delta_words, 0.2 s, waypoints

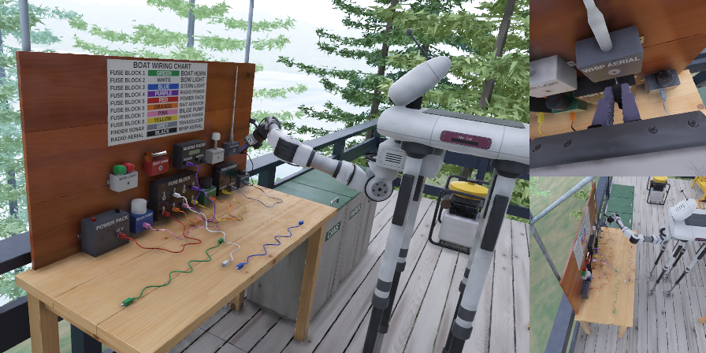R -66 482 1931, -61 71 36, 51 0 86, 13. Base. Camera 732, 3 30 95, 99 -11 0

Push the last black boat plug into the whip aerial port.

R left 8 up 1 away 4 tipaway 0 close 12 B500500500
